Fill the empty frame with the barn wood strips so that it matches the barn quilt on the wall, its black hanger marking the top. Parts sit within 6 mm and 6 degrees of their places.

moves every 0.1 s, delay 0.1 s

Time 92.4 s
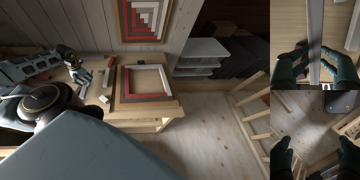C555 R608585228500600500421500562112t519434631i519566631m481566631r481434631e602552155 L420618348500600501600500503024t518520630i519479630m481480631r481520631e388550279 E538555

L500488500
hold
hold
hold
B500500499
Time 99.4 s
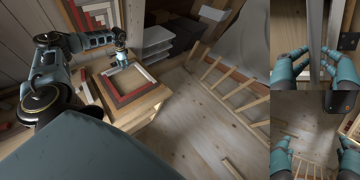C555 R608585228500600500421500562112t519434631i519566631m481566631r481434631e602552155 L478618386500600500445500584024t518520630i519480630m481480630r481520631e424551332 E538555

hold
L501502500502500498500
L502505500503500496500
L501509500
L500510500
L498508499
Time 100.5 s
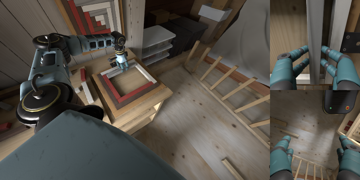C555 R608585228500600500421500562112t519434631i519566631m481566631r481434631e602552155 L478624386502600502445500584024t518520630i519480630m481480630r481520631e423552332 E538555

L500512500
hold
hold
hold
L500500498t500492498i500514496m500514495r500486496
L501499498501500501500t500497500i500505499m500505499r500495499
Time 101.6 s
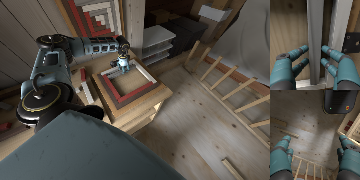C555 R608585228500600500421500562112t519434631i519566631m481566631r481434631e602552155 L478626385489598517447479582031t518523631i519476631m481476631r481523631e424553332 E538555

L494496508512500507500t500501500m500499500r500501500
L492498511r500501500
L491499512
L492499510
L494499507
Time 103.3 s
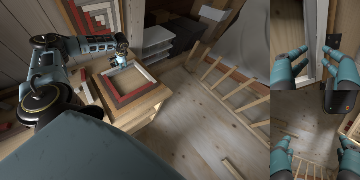C555 R608585228500600500421500562112t519434631i519566631m481566631r481434631e601552155 L469618389485596523447473581036t518526631i519474631m481474631r481526631e417551328 E538555

L434495488486500491500
L432498487486500491500
L432499488487500492500
L432499487490500493500
L432499487493500496500e479502472
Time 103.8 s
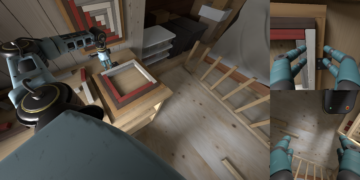C555 R608585228500600500421500562112t519434631i519566631m481566631r481434631e602552155 L446616385497600506446493584039t518528631i519473631m481472631r481528631e406551318 E538555

Re500502501 L432499486e479504471
L433500486
L433500486
L433500486
L433499486
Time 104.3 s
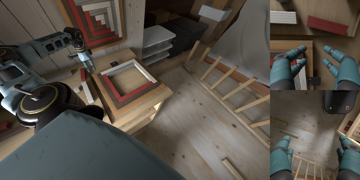C555 R608584228500600500421500562112t519434631i519566631m481566631r481434631e602552155 L418616380501600500446500584039t518528631i519473631m481472631r481528631e397551306 E538555

L433499486e491502479
L433500485e492502482
L433500485e495505487
L433501486
L433501486
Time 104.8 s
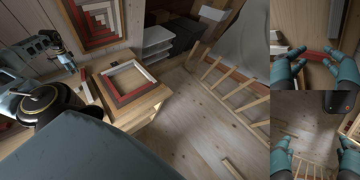C555 R609585228500600500421500562112t519434631i519566631m481566631r481434631e602551155 L387616374501600500446501584039t518528631i519473631m481472631r481528631e393552298 E538555

L434503487
L440502488
L449502490
L461501492
L473500494
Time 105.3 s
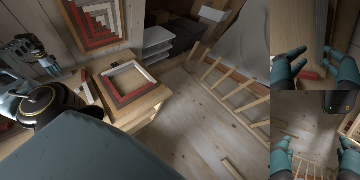C555 R609586228500600500421500562112t519434631i519566631m481566631r481434631e602552155 L364618369501600500446501584039t518528631i519473631m481472631r481528631e394553300 E538555

L484499497
hold
hold
hold
hold
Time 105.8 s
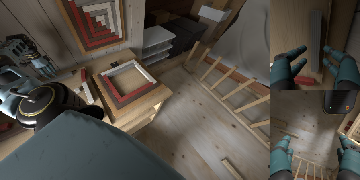C555 R609586228500600500421500562112t519434631i519566631m481566631r481434631e602552155 L357618368500600500446500584039t518528631i519473631m481472631r481528631e395553303 E538555

hold
L500508499
L500517499500501500500
L500522499
L501522500
L501520500e503508505
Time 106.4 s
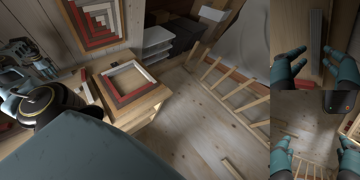C555 R609586228500600500421500562112t519434631i519566631m481566631r481434631e602552155 L357623368500600500446500584039t518528631i519473631m481472631r481528631e396554304 E538555

L500517499t500496500i500504500m500505500r500495500
L500512499
Lt500496500i500504500r500495500
Lt500496500i500504500m500505500r500495500
Lt500496500i500504500r500495500
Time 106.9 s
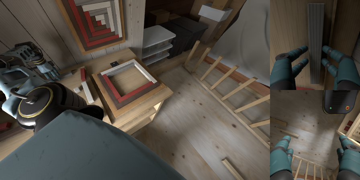C555 R609584228500600500421500562112t519434631i519566631m481566631r481434631e602552155 L357628368500600500446500584032t518524631i519476631m481476631r481524631e397555305 E538555

Lt500496500i500504500m500504500r500495500
Lt500501500i500499500m500501500r500499500
Lt500496499i500507498m500508498r500492497
L500500499t500491497i500515495m500515495r500484494
Lt500487496i500520493m500520493r500480492
Lm500520492
hold
L500494499
L500485499m500519493
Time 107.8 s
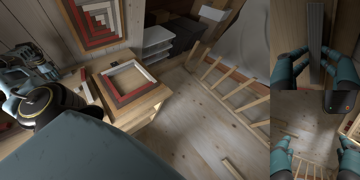C555 R609584228500600500421500562112t519434631i519566631m481566631r481434631e602552155 L357629368500600500446500584024t518520630i519480630m481480631r481520631e397555306 E538555

L506475499501501500500
L516466500501503500500
L532465500500507500500
L549472502500513500500e489493475
L563482502500518500500e491497478
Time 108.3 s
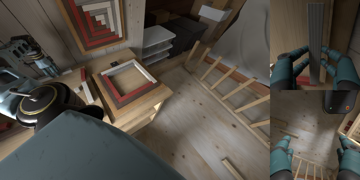C555 R609584228500600500421500562112t519434631i519566631m481566631r481434631e602551155 L365617368500600500452500588024t518520630i519480630m481480631r481520631e393551298 E538555

L571491503500521500500e494500484
L574496503500522499500e497500491
L574499503500522499500e499499499
L575500503499522499500e502499504
L574500503499523499500e504501511
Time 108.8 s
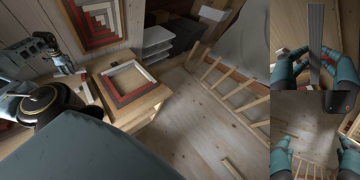C555 R609585228500600500421500562112t519434631i519566631m481566631r481434631e602552155 L394615370499600501481499598024t518520630i519480630m481480631r481520631e391551294 E538555

L575499503499523499500
L575499503500523498500
L575499502500523499500
L575500502500523499500
L574500503500523499500
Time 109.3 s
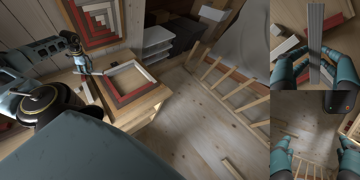C555 R608585228500600500421500562112t519434631i519566631m481566631r481434631e602552155 L425615371499600501513500599024t518520630i519480630m481480631r481520631e395551302 E538555

L574500503500522499500
L574499503499522499500
L574499502499522499500
L573499503500522499500
L573499503500523499500
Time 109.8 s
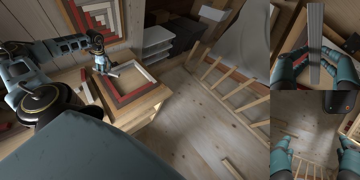C555 R608585228500600500421500562112t519434631i519566631m481566631r481434631e602552155 L452616373499600500541501591024t518520630i519480630m481480631r481520631e402550314 E538555

L573499503500523499500
L573500502500522499500
L573502502501522499500e548498535
L573505503501522499500
L568506503501521499500
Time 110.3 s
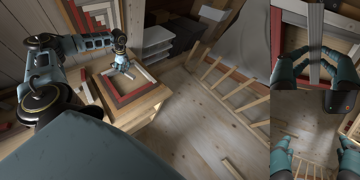C555 R608585228500600500421500562112t519434631i519566631m481566631r481434631e602552154 L486617374500600500570500571024t518520630i519480630m481480631r481520631e423551332 E538555

L560506502501518499500
L548504502501514499500
L535502501501511499500
L522501501
L511500500
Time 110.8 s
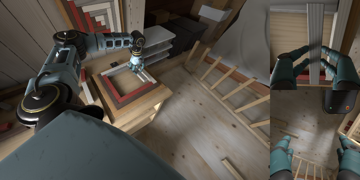C555 R608586228500600500421500562112t519434631i519566631m481566631r481434631e601552154 L505619375500600500583500556024t518520630i519480630m481480631r481520631e439552338 E538555

L504499500500501500500
hold
hold
hold
L499502500503500501500
L499505501505500502500
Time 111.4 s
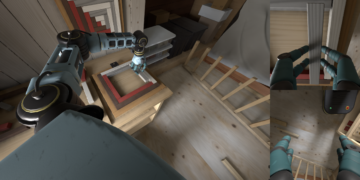C555 R608586228500600500421500562112t519434631i519566631m481566631r481434631e601552154 L507619375500600500584500555024t518520630i519480630m481480631r481520631e440552338 E538555

L499509501
L499511500
L500509498501499501500
L501506497
L501505497499500499500
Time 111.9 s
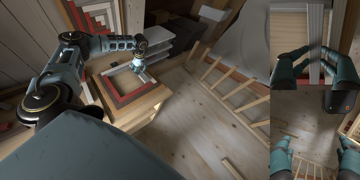C555 R608586228500600500421500562112t519434631i519566631m481566631r481434631e601552154 L506623376497600504583500555024t518520630i519480630m481480631r481520631e441553338 E538555

L500508499498500498500
L499512500497500497500
L498514501497500498500
L499511501
hold
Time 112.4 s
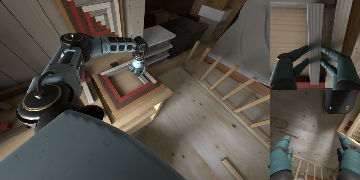C555 R608586228500600500421500562112t519434631i519566631m481566631r481434631e601552154 L507627375500600501583500555024t518520630i519480630m481480631r481520631e442555338 E538555

hold
hold
L498500499t500492497i500514495m500515495r500486495
L498500498501500499500t500497500i500505499m500505499r500495499
L497498498504500493500t500501500i500499500m500499500r500501500
L496496497509500486500t500503500i500497500m500497500r500503500
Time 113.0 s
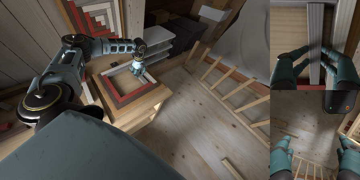C555 R608586228500600500421500562112t519434631i519566631m481566631r481434631e601552154 L506628376500600501583500555025t518521631i519480630m481480631r481521631e441555338 E538555

L496495498512500481500i500497500m500497500
L498494499513500480500t500502500
L503495502510500484500r500501500
L509496505507500488500i500499500m500498500r500502500
L512498507t500501500i500499500
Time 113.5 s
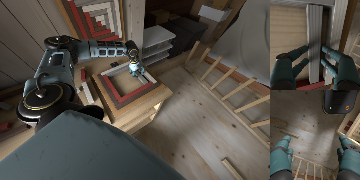C555 R608585228500600500421500562112t519434631i519566631m481566631r481434631e602552155 L507626376524596516580471553032t518524631i519476631m481476631r481524631e428555334 E538555

L513499508m500499500
L510499506
L507499504
hold
hold
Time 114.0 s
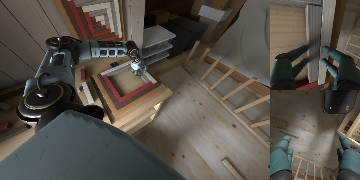C555 R608586228500600500421500562112t519434631i519566631m481566631r481434631e601552154 L511626379527595518579468552034t518525631i519475631m481475631r481525631e430556335 E538555

hold
hold
L498499499m500501500
L497497498
L497490498i500501500e498495500
L498485498500500501500e498491500
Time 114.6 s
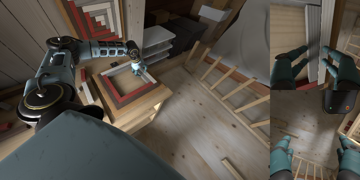C555 R608586228500600500421500562112t519434631i519566631m481566631r481434631e602552154 L511625378527595518579467552034t518525631i519475631m481475631r481525631e429555335 E538555

L499482499497500505500e508492504
L500483500494500509500i500499500
L501484501491500513500
L501484500490500515500
L501484500490500515500
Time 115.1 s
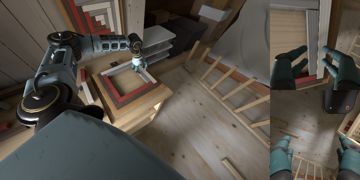C555 R608585228500600500421500562112t519434631i519566631m481566631r481434631e602552155 L511618379518598512581479554034t518525631i519475631m481475631r481525631e433552336 E538555

L501486499491500514500
L501489499493500511500
L500492499495500508500m500499500
hold
hold
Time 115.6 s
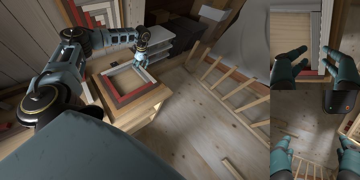C555 R608585228500600500421500562112t519434631i519566631m481566631r481434631e601552155 L511614378501600500583499555035t518525631i519474631m481475631r481525631e444550339 E538555

hold
hold
B500500502
B498501508
B496501518
B493501529
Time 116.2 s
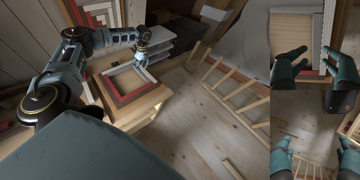C555 R608585228500600500421500562112t519434631i519566631m481566631r481434631e601552154 L511613378500600500583500555035t518525631i519474631m481474631r481525631e445550340 E538555

B491502538
B489503547
L499499500 B487503555
B486503563
B484503570
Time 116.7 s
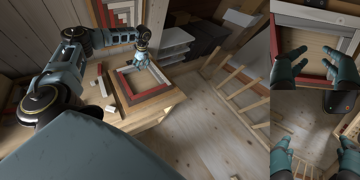C555 R608585227500600500421500562112t519434631i519566631m481566631r481434631e600552152 L511613378500600500583500555035t518525631i519474631m481474631r481525631e448550341 E538555

B483503575
B481504580
B481504583
B480504586
B480503587
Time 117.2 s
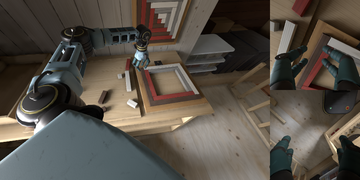C555 R608585228500600500421500562112t519434631i519566631m481566631r481434631e602552154 L511613378500600500583500555035t518525631i519474631m481474631r481525631e445550339 E538555

B480504587
B480504585
B481504582
B482503579
B483503574
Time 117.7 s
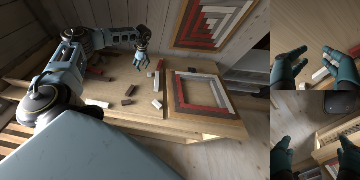C555 R608585228500600500421500562112t519434631i519566631m481566631r481434631e601552152 L511613378500600500583500555035t518525631i519474631m481474631r481525631e449550341 E538555

B484503568
B486503561
B488503554
B490502545
B492502536
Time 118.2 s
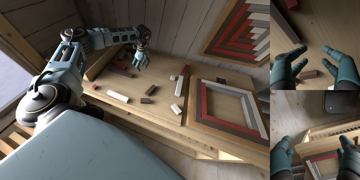C555 R608585228500600500421500562112t519434631i519566631m481566631r481434631e601552153 L511613378500600500583500555035t518525631i519474631m481474631r481525631e448550340 E538555

B494501526
B496501516
B498500507
hold
hold
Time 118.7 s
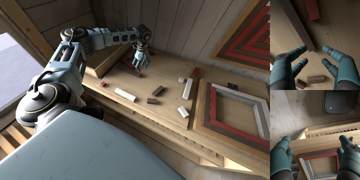C555 R608585228500600500421500562112t519434631i519566631m481566631r481434631e602552155 L511613378500600500583500555035t518525631i519474631m481474631r481525631e445550339 E538555

L493499501500499500500t500503500i500498500m500498500r500503500
L486499503500497500500
L480499506500493500500r500502500
L478500507500488500500
L474500508500484500500
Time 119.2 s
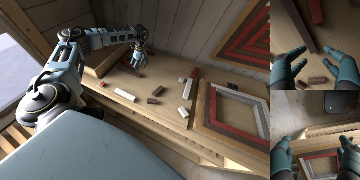C555 R608585228500600500421500562112t519434631i519566631m481566631r481434631e602552155 L507613380500600500581500559039t518528631i519473631m481473631r481528631e443550339 E538555

L472501509500481500500
L469504509500480500500
L469508509500479500500
L472509508500481501500
L476509507500484501500
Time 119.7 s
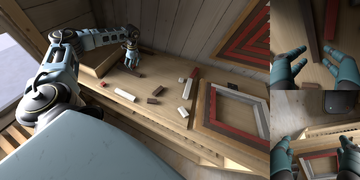C555 R608585228500600500421500562112t519434631i519566631m481566631r481434631e602552155 L494615384500600500559500580039t518528631i519472631m481472631r481528631e434551337 E538555

L481506506500488501500
L486504504500492500500
L491501502
L495500501500498500500
hold
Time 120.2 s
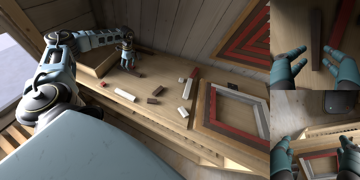C555 R608585228500600500421500562112t519434631i519566631m481566631r481434631e602552155 L489617386500600500550500587039t518528631i519472631m481472631r481528631e432551336 E538555

hold
hold
L500508499
L500517500
L500523500
L499523500
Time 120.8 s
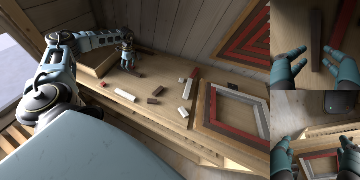C555 R608585228500600500421500562112t519434631i519566631m481566631r481434631e602552155 L489619386500600500549500587039t518528631i519472631m481472631r481528631e432552336 E538555

L499520500
L499517499t500496500i500504500m500505500r500495500
L500512499
L500507499t500496500i500504500m500505500r500495500
Lt500496500i500504500m500505500r500495500
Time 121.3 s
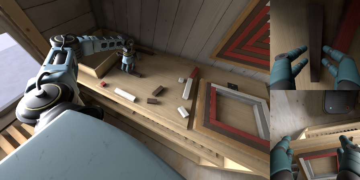C555 R608585228500600500421500562112t519434631i519566631m481566631r481434631e602552154 L488628386500600499549501587034t518525631i519475631m481475631r481525631e434554336 E538555

Lt500496500i500504500m500505500r500495500
Lt500496500i500504500m500505500r500498500
Lt500501500i500501500m500500499r500501500
Lt500496498i500506498m500508497r500492497
Lt500491497i500514496m500515495r500483495
L499495499t500487496i500519493m500520493r500478492
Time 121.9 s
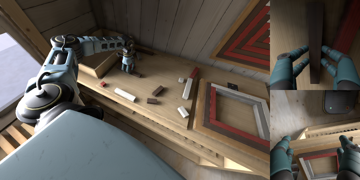C555 R608585228500600500421500562112t519434631i519566631m481566631r481434631e602552155 L488629386500600500549500587026t518521630i519479631m481479631r481521631e434555336 E538555

L499486499
L499475499m500520492
L500465499
L500463499
L500467499
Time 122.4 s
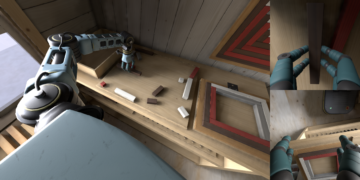C555 R608585228500600500421500562112t519434631i519566631m481566631r481434631e602552154 L488621386500600500549500587024t518520630i519480631m481480631r481520631e432552336 E538555

L500477499500500500500
hold
hold
hold
hold
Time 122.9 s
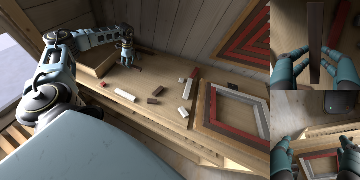C555 R608585228500600500421500562112t519434631i519566631m481566631r481434631e602552155 L489614386500600500549500587024t518520630i519480631m481480631r481520631e431551336 E538555

B500500498
B500501492
B501503482
B502505472
B502506462
B503507453
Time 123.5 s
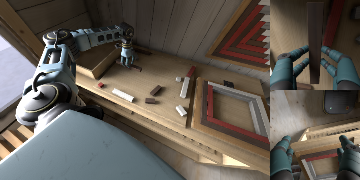C555 R608585228500600500421500562112t519434631i519566631m481566631r481434631e602552155 L489613386500600500549500587024t518520630i519480631m481480631r481520631e431551336 E538555

B503508444
B504509437
B504510431
B505511425
B505512420
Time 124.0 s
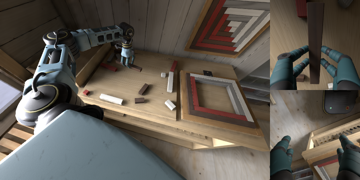C555 R608585228500600500421500562112t519434631i519566631m481566631r481434631e602552155 L489614386500600500549500587024t518520630i519480631m481480631r481520631e432551336 E538555

B505513416
B505513415
B506513414
B506512414
B505512415
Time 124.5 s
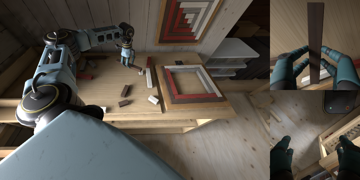C555 R608585228500600500421500562112t519434631i519566631m481566631r481434631e599552152 L489613386500600500549500587024t518520630i519480631m481480631r481520631e435551338 E538555

B505512417
B505512421
B505511426
B504510433
B504509440
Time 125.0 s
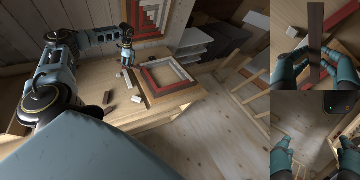C555 R608585228500600500421500562112t519434631i519566631m481566631r481434631e600552152 L489614386500600500549500587024t518520630i519480631m481480631r481520631e434551337 E538555

B503508447
B502506455
B502505465
B502504475
B501503485
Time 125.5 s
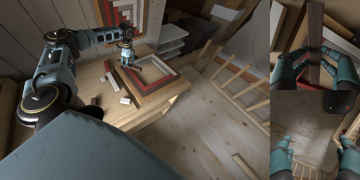C555 R608585228500600500421500562112t519434631i519566631m481566631r481434631e602552154 L489614386500600500549500587024t518520630i519480631m481480631r481520631e432551336 E538555

hold
hold
hold
hold
hold
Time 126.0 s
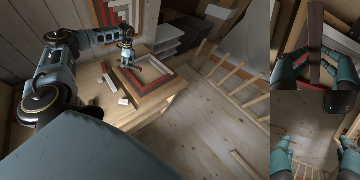C555 R608585228500600500421500562112t519434631i519566631m481566631r481434631e602552155 L489613386500600500549500587024t518520630i519480631m481480631r481520631e431551336 E538555

L506499497500499500500
L512499494500496500500
L518499491500492500500
L521499489500487500500
L524499488500482500500
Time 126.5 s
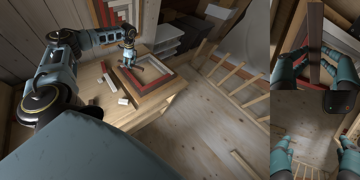C555 R608585228500600500421500562112t519434631i519566631m481566631r481434631e602552154 L492614385500600500545500590024t518520630i519480631m481480631r481520631e433551336 E538555

L527499487500478500500
L529499487500477500500
L530499486500476499500
L529499486500476499500
L529500486500476499500
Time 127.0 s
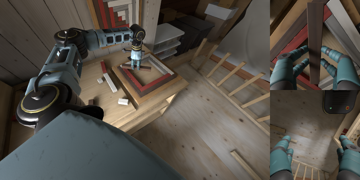C555 R608585228500600500421500562112t519434631i519566631m481566631r481434631e602552154 L505613379500600500511500599024t518520630i519480631m481480631r481520631e440551338 E538555

L529501487500476500500
L529503487500477500500
L529505487500476500500i500519493m500520493
L529507486500476500500
L529508486500476500500
